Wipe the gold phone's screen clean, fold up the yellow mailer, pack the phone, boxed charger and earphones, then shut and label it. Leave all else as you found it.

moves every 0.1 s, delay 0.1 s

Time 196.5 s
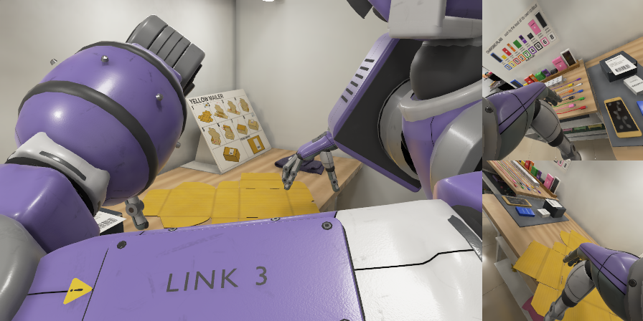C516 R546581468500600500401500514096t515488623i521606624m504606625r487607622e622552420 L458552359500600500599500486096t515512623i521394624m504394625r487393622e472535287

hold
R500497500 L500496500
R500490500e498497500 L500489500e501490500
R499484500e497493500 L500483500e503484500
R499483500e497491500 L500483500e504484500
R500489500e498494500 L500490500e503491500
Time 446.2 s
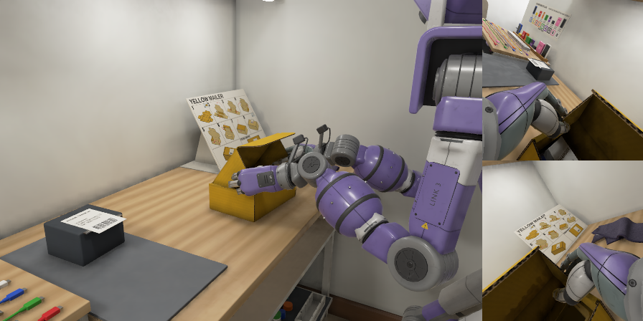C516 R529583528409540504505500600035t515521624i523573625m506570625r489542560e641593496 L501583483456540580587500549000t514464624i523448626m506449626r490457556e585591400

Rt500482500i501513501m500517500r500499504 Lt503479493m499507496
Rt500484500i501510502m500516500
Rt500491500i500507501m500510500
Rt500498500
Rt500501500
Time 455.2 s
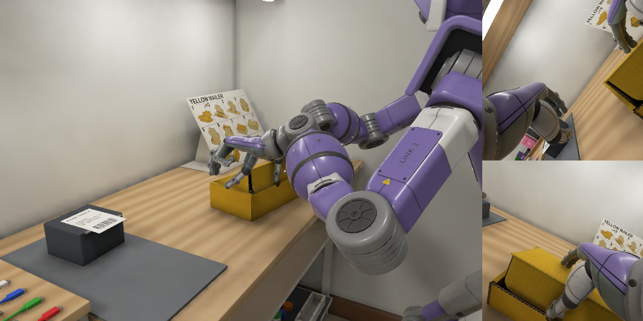C516 R517583504475597502423479561085t515497625i523597626m506597625r491540566e602561538 L491571458445583501568546442032t515477624i523429625m507430626r490459566e549562371

R501503499499500498500 L485493495507515489500
Rr499500500 L491495497504507495500
Rm500497500
hold
hold
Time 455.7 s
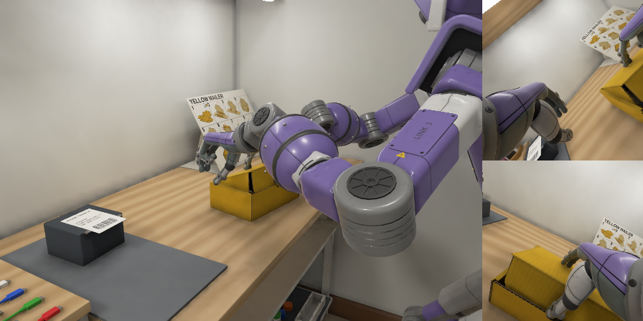C516 R518584503476597501423480561087t515497624i524598626m506600625r490540566e602561538 L486569456460590519561541432032t515477624i523429625m507430626r490459566e547549361

R497502495498502498500t499497501i500505500m500502501
R495503491497503497500t500492499i500507499m500507501
R497505491496502497500t501492498i500508498m500507501
R501506494496501496500i500503499m501505501
R503506496497500496500t501497499m501501500
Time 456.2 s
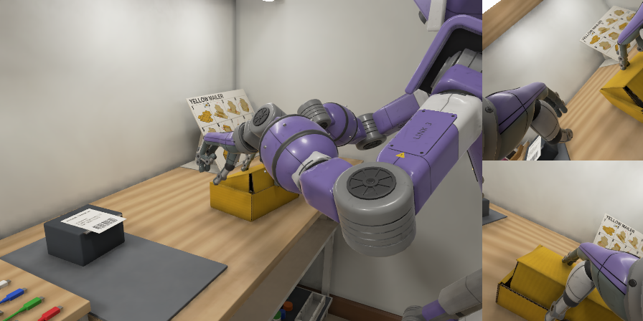C516 R517585501479598499425485564096t514490623i523605625m506609625r490540566e600561535 L486569456460590519561542432032t515477624i523429625m507430626r490459566e547549361

R504508497497499496500
R503509497496499496500m500495501
R502509497496500496500m500493502
R501509498497500496500m500491502
R501509498497500496500m499489502
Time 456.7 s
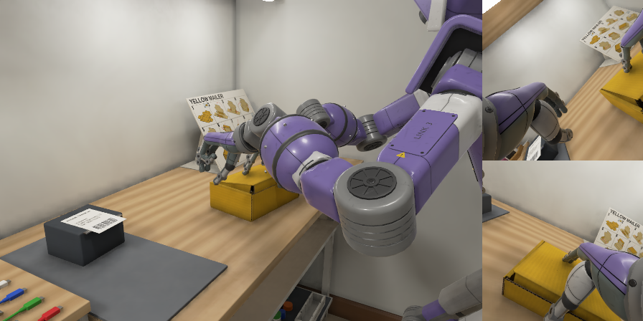C516 R518587499484599495424491565096t515487623i524606624m507614624r490540566e600562535 L486569456460590519561542432032t515477624i523429625m507430626r490459566e547549361

R501509498m499488502 L500500500
R501509498m499487503
R501508499m499486503
R501508499m499485503
Rm499484503
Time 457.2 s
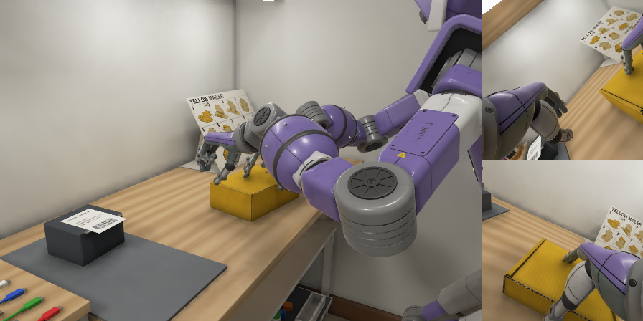C516 R518588499485599494424492565096t515487623i524606624m507612624r490540566e600563534 L486569456460590519561542432032t515477624i523429625m507430626r490459566e547549361

Rm499483503
R502504499t500509502i500497501m499485503 L497501497501500500500
R505486503t500511502i500495501m499488502 L486503484506497503500
R509468510498498497500m499490501e498485513 L474506470510494507500e518494478
R515465520500493498500t500505500i500494500m500496500e507482524 L468507463512493510500
R521476527501488497500t500504500i500495500m500495500e520485531 L467507463512493510500
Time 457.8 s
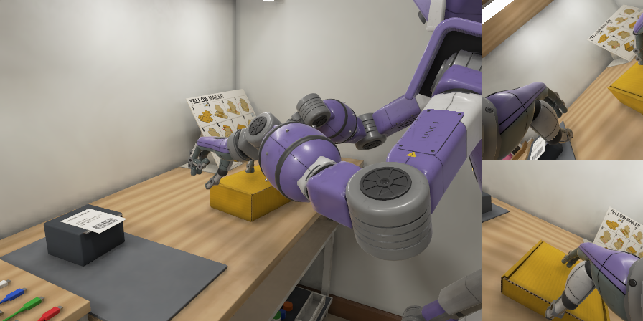C516 R520582501486599493423494564088t515497625i524601625m506600625r490540566e600560537 L480570450454586524561550439032t515477624i523429625m507430626r490459566e551548356

R526482535502485497500i500495500m500495500 L467508463512492510500
R529483539503483497500t500505500i500495500m500495500 L467508462512492510500
R531484539503483496500t500505500i500495500m500495500 L468508463512492510500
R531484540503484496500i500495500m500495500 L469509465512492510500
R530484540502484497500t500504500i500495500m500495500 L471514472510493508500
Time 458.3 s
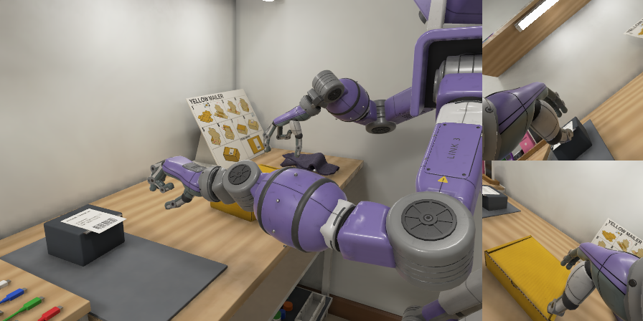C516 R535571520493600495408496540074t515504625i523593625m506593625r490540566e617552555 L461573429436568534557573461032t515477624i523429625m507430626r490459566e563559355

R531484540502484497500t499504500i500495500m500495500e547475524 L473520481508495506500
R531485540503484497500t499504500i500495500m500495500 L475529495504497503500
R529485537503485497500t500504500i500495500m500495500 L477535505
R518490524501490498500t500504500i500495500m500495500 L485525506
Rt500504500i500495500m500495500
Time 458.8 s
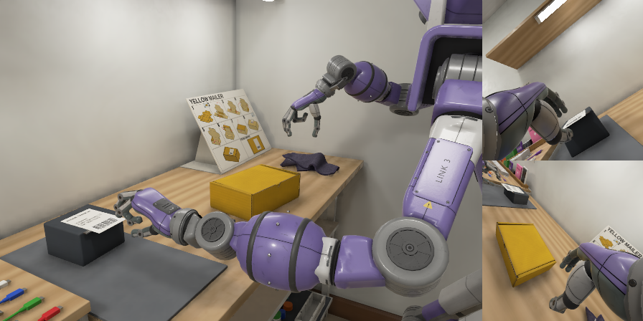C516 R552562542499600500401499511061t515509625i523585625m506585625r490540566e641539567 L447585422428558537552581474032t515477624i523429625m507430626r490459566e561571369

Rt500504500i500495500m500495500
Rt500504500i500495500m500495500 L500500500
Rt500504500i500495500m500495500
Rt500504500i500495500m500495500
R500500500t500504500i500495500m500495500 L497500502
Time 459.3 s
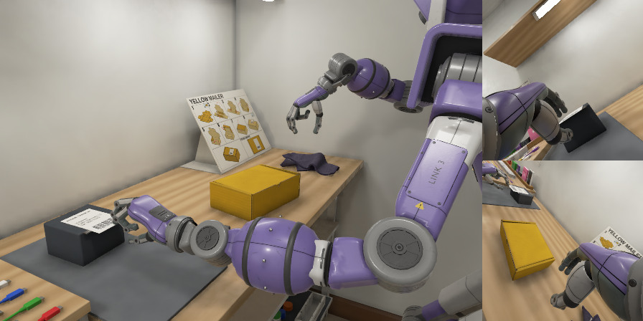C516 R553561544500600500400500508047t515515625i523577625m506577625r490540566e643538567 L445588422427558537552581474032t515477624i523429625m507430626r490459566e561572371

Rt500504500i500495500m500495500 L491500505
Rt500504500i500495500m500495500 L487500508
Rt500505500i500495500m500495500 L485500509
Rt500505500i500495500m500495500 L485500509
Rt500505500i500495500m500495500 L484500509
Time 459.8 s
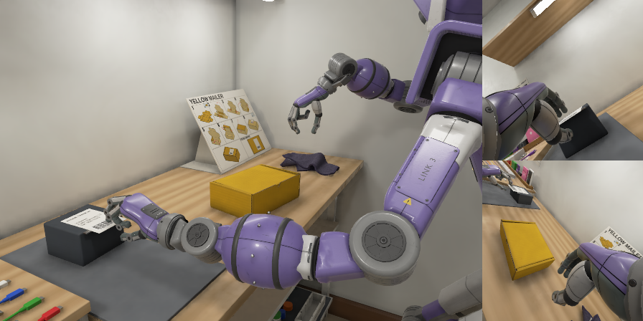C516 R553561544500600500400500508033t515521625i523569625m506570625r490540566e643538567 L440588426428558537552581474032t515477624i523429625m507430626r490459566e556571375

Rt500505500i500495500m500495500 L487500507
Rt500505500i500495500m500495500
Rt500505500i500495500m500495500 L499500501
Rt500505500i500495500m500495500
Rt500505500i500495500m500495500
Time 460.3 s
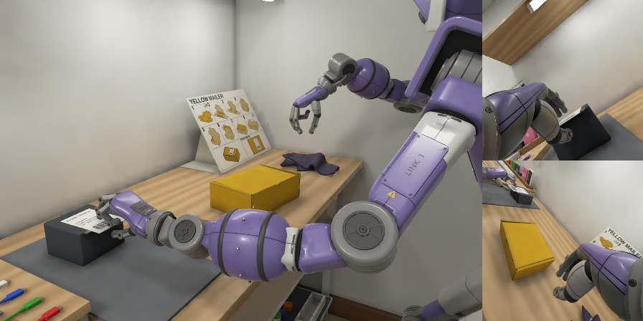C516 R553561544500600500400500508018t515529625i523561625m506562625r490540566e643538567 L435588428427558537552581474032t515477624i523429625m507430626r490459566e551569379

Rt500505500i500495500m500495500
Rt500505500i500495500m500495500
Rt500506500i500495500m500495500
Rt500506500i500495500m500495500 Lt500496500i500503500m500505500
Rt500506500 Lt500495500i500504500m500506500
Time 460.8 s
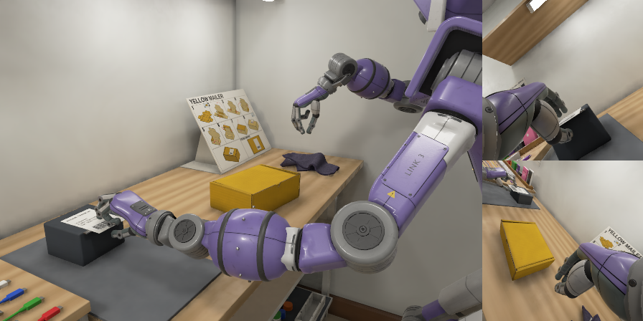C516 R553561544500600500400500508003t515536625i524554626m506554626r490540566e643538567 L435588428427558537552581474032t515477624i523429625m507430626r490459566e551569379

Rt500503499m500498499 Li500504500m500506500
Rt501514495i498493497m500493497r500500499 Lt500496500i500504500m500506500
Rt503525488i497487494m499488493r500500497 Lt500496500i500504500m500506500
Rt503526488i497487494m499488493 Lt500496500i500504500m500506500
Rt502516494i497492497m499493496r500500497 Lt500496500i500504500m500506499
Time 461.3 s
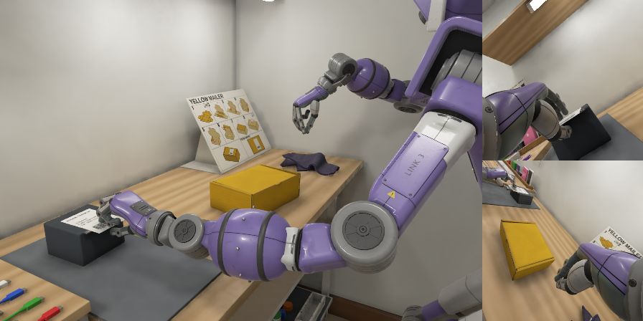C516 R553561544500600500400500508000t515543624i524549625m506549625r490540565e643538567 L435588428427558537552581474018t515470624i523435625m507439626r490459566e551569379

Rt500505498i497498499m500498499r500500497 Lt499496500i500504500m500506499
Rt499496501i498500500m501503502 Lt499496500i500504500m500506500
Rr500501497 Lt500496500i500505500m500502500
Ri500498499 Lt500495500i500505500m500499500
Rt499498500r500501499 Lt500500499i500505500
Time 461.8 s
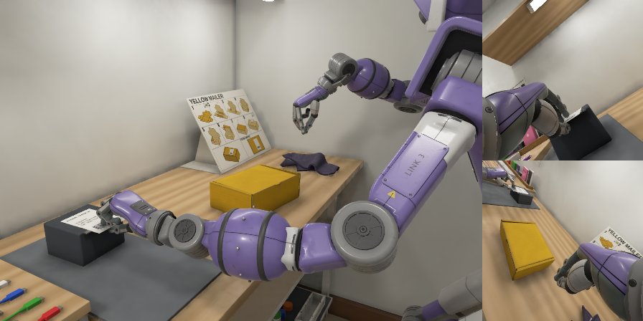C516 R553561544500600500400500508000t516546622i525551626m505548624r490540560e643538567 L435587428427558537552581474007t515466625i523442625m507446626r490459566e551569379

Lt500501500i500505500
Rt500497500m499502501r500500501 Lt500499500i500502500m499501500
Ri499499500 Lt501491498i500502499m499504498
Rm499503501 Lt501485496i499503498m499506497r500500497
Lt502485495i499505498m500506497
